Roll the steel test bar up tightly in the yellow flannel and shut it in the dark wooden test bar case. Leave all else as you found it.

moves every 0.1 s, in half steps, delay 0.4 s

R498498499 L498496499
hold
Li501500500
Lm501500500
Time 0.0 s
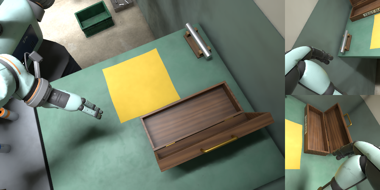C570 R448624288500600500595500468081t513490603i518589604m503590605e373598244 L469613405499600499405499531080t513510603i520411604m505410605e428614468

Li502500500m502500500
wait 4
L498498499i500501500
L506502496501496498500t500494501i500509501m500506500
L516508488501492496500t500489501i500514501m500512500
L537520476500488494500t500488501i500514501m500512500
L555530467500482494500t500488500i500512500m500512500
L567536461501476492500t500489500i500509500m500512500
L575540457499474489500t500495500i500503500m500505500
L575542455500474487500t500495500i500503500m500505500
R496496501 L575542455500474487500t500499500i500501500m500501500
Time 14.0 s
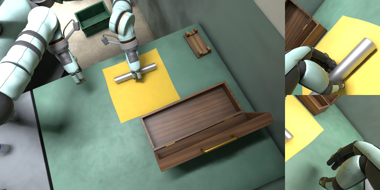C570 R430655328501600498536498407026t512520604i518558605m503559605e405594282 L477672336500600500466500594018t513477604i520446605m505446606e456650427

L498494499
L498494499500502500500
L498496499t501482494i499508498m500508497
Lt500494498i500503499m500503499
Lt500501500i500499500m500499500
Lt500501500i500499500m500499500
Lt500501500i500498500m500498500
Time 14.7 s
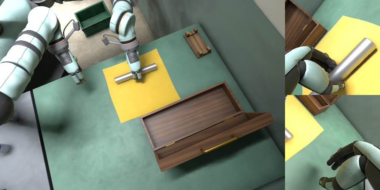C570 R429655328501600498536498407026t512520604i518558605m503559605e405594282 L477672336500600500467500594018t513477604i520446605m505446605e456650427

Lt500501500i500497500m500497500
Lt500504500i500494500m500494500
Lt500506500i500494500m500493500
Lt500504500
hold
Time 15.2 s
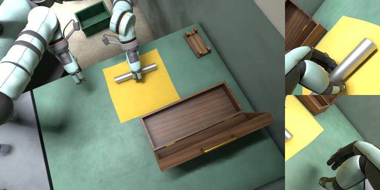C570 R429655329501600498536498407026t512520604i518558605m503559605e405594282 L477672336500600500467500594023t513480605i520444605m506444606e456650426

hold
hold
hold
L498486499
L498474499
L498460499
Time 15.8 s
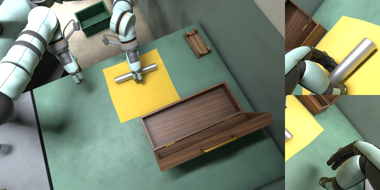C570 R429655328501600498536498407026t512520604i518558605m503559605e405594282 L477672336500600500467500594035t513485604i520437605m506436606e456650426

R498498499 L501452504
R507504504 L519462521500498500500
R517512512 L540480540
R537524522 L556492556499496497500
R555534530 L561498564499496497500
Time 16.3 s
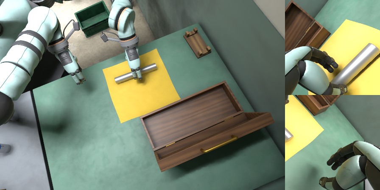C570 R429655328501600498536498407026t512520604i518558605m503559605e405594282 L478666336500600500467500594035t513485604i520437605m506436606e456647426

R562538535501500498500 L553510563
R559536534 L540520557500498500500
R543528524 L523518541
R525516514 L509512524
R511506506 L501504509
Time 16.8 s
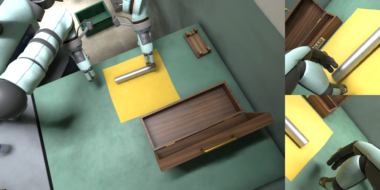C570 R439662334500600498536498407026t512520604i518558605m503559605e410598288 L491663349500600499465501594035t513485604i520437605m506436606e455645433

L497498501
hold
hold
R498506499 L499506497t500496500i500503500m500504499
R498514499500502500500 L499516497i500502500m500503499
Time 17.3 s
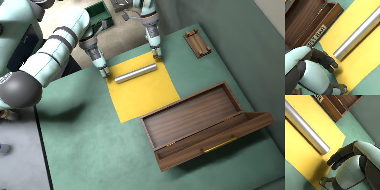C570 R448668339501600498536498407026t512520604i518558605m503559605e414604295 L496668357500600499464501593035t513485604i520437605m506436606e453647439

R498518499 L498518499t501488498i499505499m500506498
R498516499 L496516499t500498500i500501500m500501500
R498512499 L496512499t500492498i499505499m500504499
R498510499 L496508499t499503501i500500501m500500501
L498504499
Lt500506501
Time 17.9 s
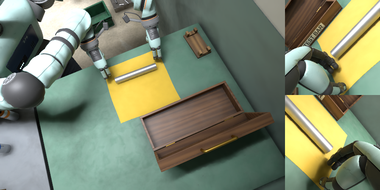C570 R448671339501600498535498406026t512520604i518558605m503559605e415606296 L496671357500600499464501593027t513480604i520440605m506440605e453649439

Rt500500501 Lt500505501i501499500
Lt500505501
R499504497t500501501i500498500m500498500 Lt500500501i501503500m500503500
R500504494t500504500i500495500m500496500 L501504496t500497500i500504500m500505500
R501504490t500505500m500496500 L502504492t500496500i500505500
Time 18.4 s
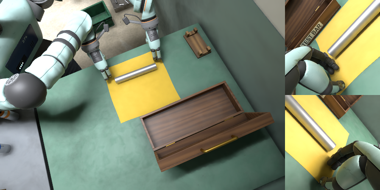C570 R448673339501600499535498406026t512521604i518559605m503559605e416608296 L496673357501600498464502593023t513478604i520442605m506442605e452651439

R504504489i500495500m500496500 L504506489t500495500i500505500m500505500
R504504487t500505500i500495500m500495500 L502504488i500505500m500505500
R502504488t501505500i500495500 L501504490t500495500i500505500m500505500
R501504490t501505500i500495500m500495500 L503506490t500495500i500505500m500505500
R501504490t500506500i500495500m500495500 L502506492t500494500i500505500m500505500
Rt500506500i500495500m500495500 L502506494t500493500i500505500m500505500
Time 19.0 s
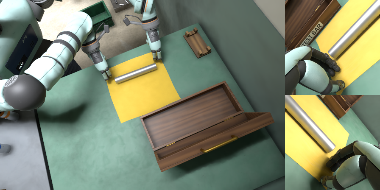C570 R449673338501600499535499406017t512523605i518552605m504553605e415608294 L496673355500600499464501593014t512476605i520449605m506448605e453650437

Rt500506500i500495500m500495500 Lt500493500i500506500m500505500
Rt500507499i500494499m500495500 Lt500492499i499506499m500505500
R499504496t500507499i500494499m500495500 L499504497t500491499i499506498m500506500
R499500496t500507500i500495499m500495500 L499502497t500491499
R499494496t500502500m500495500 L499496497t500492499
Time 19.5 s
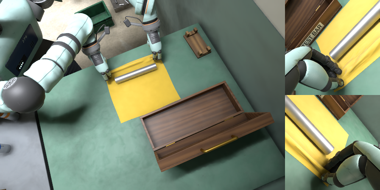C570 R449673336501600499535499406006t512528605i518545606m504546605e415607293 L497673354500600499464501593004t512472605i521455606m506455605e453650436

R499488497t501509498m500497499 L499488497i500499501m499503499
R499480497t501515495i499493497m500495497e499498497 L499480497t501490496i499502499m499505497
R497476497t502519494i498491496m501494497 L496476499t501485495i498506498m499507496
R496484499 L496482499t501485495
R496492499
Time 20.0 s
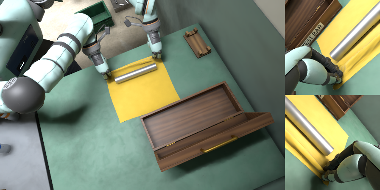C570 R450672336501600499535498406000t512529606i518541605m503541606e415607293 L497672354500600499464501593000t512466606i520460605m506460606e454650436

hold
hold
Lt499499499i499499500m499497499
hold
Lt499499499i499499501m498498500
R498500499
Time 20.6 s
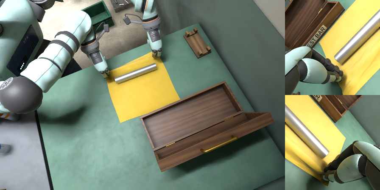C570 R450669336501600498535498406000t511530606i516540605m504541606e414605293 L497669354500600499464501593000t514464605i521460605m507461606e454648436

Lt500497498
Lt500496498i500501499m500501499
Lt500495499i499502499m501502499
Lt500494499i499503499
Li499502500
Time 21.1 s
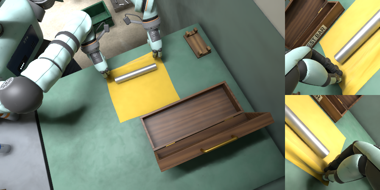C570 R450669336501600498535498406000t511530606i516540605m504541606e414605293 L497669354500600499464501593000t513465605i520458605m505458606e454648436

L496498501t500500499i500498500m500497500
L493498502499502497500t500511500i501489501m501488501
L492498504t500517500i501484500m501484500
L492500504500500500500t500516500i500485500m499485500
L492502504i499489499
L493504502i499495499
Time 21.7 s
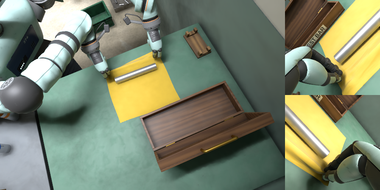C570 R450669336501600498535498406000t511530606i516540605m504541606e414605293 L497669354500600499464501593000t513464605i520457606m506458605e454648436

L496504501m500499500
L496506501
L496508499
L498508499
L498506499
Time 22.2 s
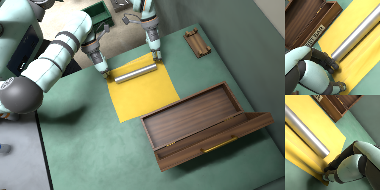C570 R450669336501600498535498406000t511530606i516540605m504541606e414605293 L496670355501600498464502593028t513481605i520440606m505440606e453649438

L498506499
hold
hold
hold
L500506494498500499500t500495500i500504500m500506500
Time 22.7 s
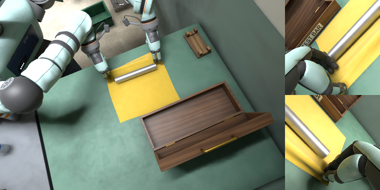C570 R450669336501600498535498406000t511530606i516540605m504541606e414605293 L495673355501600498464502593029t513482605i520439605m505440606e453651438

L501506492
L501506490i500504500m500506500
L504506489t500495500i500504500m500506500
L503506490t501495500i500504500m500506500
L501506492500500500500i500504500m500506500
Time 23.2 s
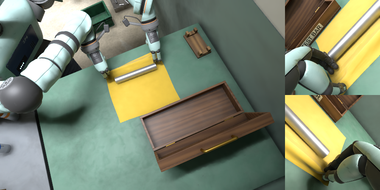C570 R450669336501600498535498406000t511530606i516540605m504541606e414606293 L496673355501600498464502593027t512481605i520441605m505443606e453651438

L501506492t500495500i500505500m500506500
L501506492t500495500i500505500m500506500
Lt500494500i500505500m500506500
Lt501494500i500505500m500506500
L498504499t501494500i500505500m500506500
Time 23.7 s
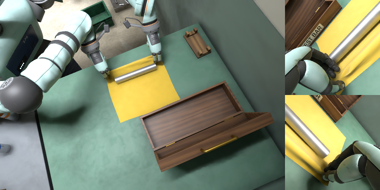C570 R450669336501600498535498406000t511530606i516540605m504541606e414606293 L497673353501600498465502593014t512477605i520448605m505452606e454651436

Lt501494500i500505500
L498502499t501493499i500505499m500502499
L498500499t500497499i500506499
L498496499t500496499i500504499m499503499
L497490501t501492498i499502500m499505498
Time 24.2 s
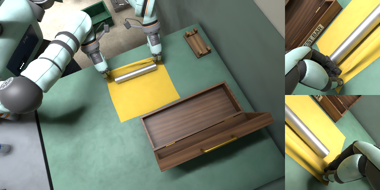C570 R450669336501600498535498406000t511530606i516540605m504541606e414606293 L497673352501600498465502594001t512471605i520456606m506460606e454651435

L497482503t501487496i498502499m499507497
L498478506t501484495i498504498m499508496
R496496499 L498484506
L497492501i499504498
Lt501484495
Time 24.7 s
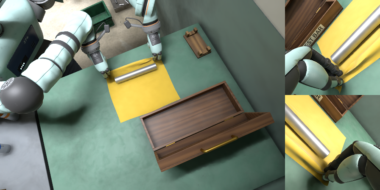C570 R450669336501600498535498406000t511530606i516540605m504541606e414606293 L497672352501600498465502593000t513470605i520458605m506460606e454650435

hold
R497498501 L497498503
R492498512 L493498515
R489498522 L488496525
R487498527 L486496529
R487500527 L487498527
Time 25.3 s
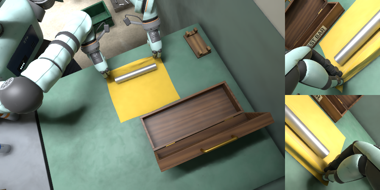C570 R450669336501600498535498406000t511530606i516540605m504541606e414605293 L497669353501600498465502593000t513470606i519460605m507460607e454649435

R488500525 L488498525
R486500523 L488498525
R486498523 L488498525
R488498524 L490498524
R492494512 L494494513
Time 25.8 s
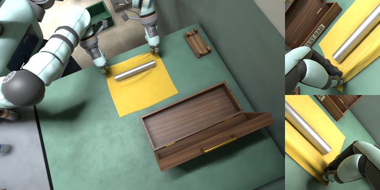C570 R448670341501600498535498406000t511530606i516540605m504541606e415606298 L495669359501600498465503593000t513470606i519460605m507460607e452649442

R496490499 L498488499
R499490496
R499494497
hold
hold
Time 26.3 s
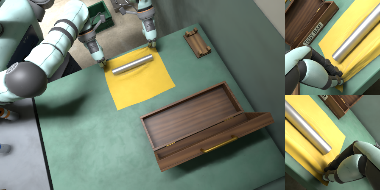C570 R445670347501600498535498406000t511530606i516540605m504541606e415606303 L493670365501600498465503593000t513470606i519460605m507460607e449648448

R501488490 L501488490
R504480480 L504478480
R506474468 L508474469
R511474459 L510474461
R515480452 L513478454
